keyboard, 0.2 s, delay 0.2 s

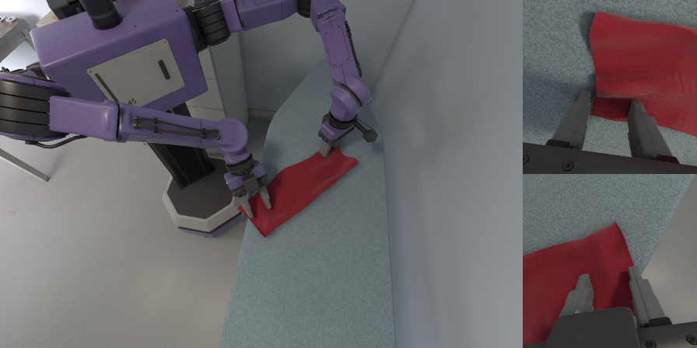R -34 608 233, 27 82 -51, -89 0 -47, 44. L 189 615 429, 0 100 0, -81 0 -59, 44. Camera 1512, -4 87 48, 100 4 0

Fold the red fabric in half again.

R> r2 w1 L> r2
